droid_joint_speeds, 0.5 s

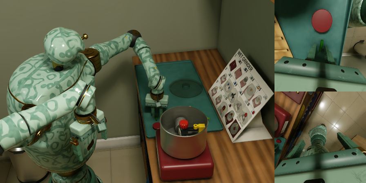R joints 161 55 -122 132 162 -105 116, 312 -229 327, 1 0 -100, -29 -96 0, 110. L joints 98 75 -119 124 97 -79 -8, 353 350 18, -1 0 -100, -99 -15 1, 27. Torso joints 321. Base. Camera 767 -914 1091, -31 76 -57, 94 34 -6

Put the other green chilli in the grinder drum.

[0.00, 0.00, 0.00, 0.00, 0.00, 0.00, 0.00, 0.00, 0.00, 0.00, 0.00, 0.00, 0.00, 0.00, -0.01, 0.81, 0.000, 0.000, 0.000, 0.000]
